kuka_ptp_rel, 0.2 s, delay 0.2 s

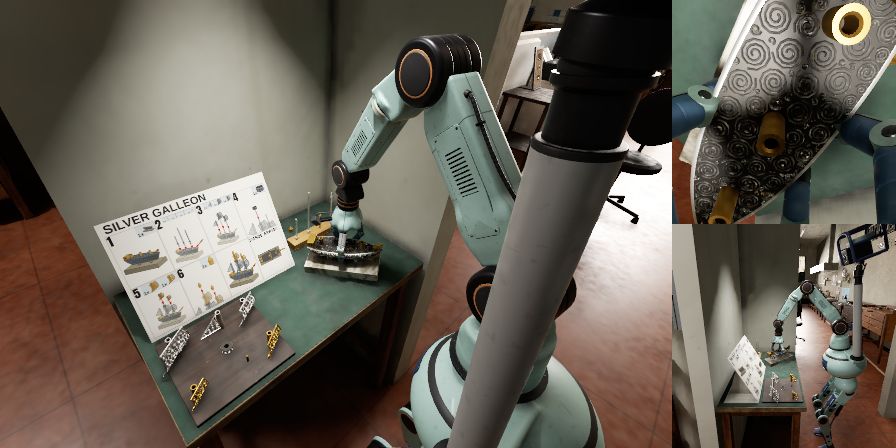R joints 9 30 112 2 31 44, 437 -69 69, 0 0 -100, 58 -81 0, 42, tips 0 -44 146, 9 19 140, -8 19 141. Torso joints 285. Base. Camera -75 465 705, 58 -56 -60, -67 -74 5

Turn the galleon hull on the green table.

PTP_REL {A1 0.02, A2 -0.03, A3 0.04, A4 0.03, A5 -0.02, A6 -0.05}
GRIP(26.5)
